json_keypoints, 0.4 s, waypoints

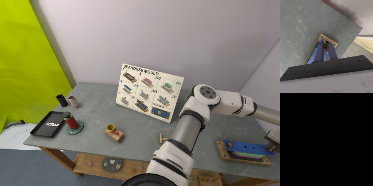R 590 -538 87, 21 -18 -96, -68 -73 -1, 17. Base. Camera 252 17 621, 74 15 -66, 20 -98 0
{"arm": {"points": [564.8, -516.0, 202.1, 602.6, -524.4, 87.1, 577.7, -551.4, 86.7]}, "base": [0.0, 0.0, 0.000]}

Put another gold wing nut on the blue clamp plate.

{"arm": {"points": [578.8, -507.6, 199.6, 623.2, -525.2, 84.4, 559.7, -549.0, 83.5]}}
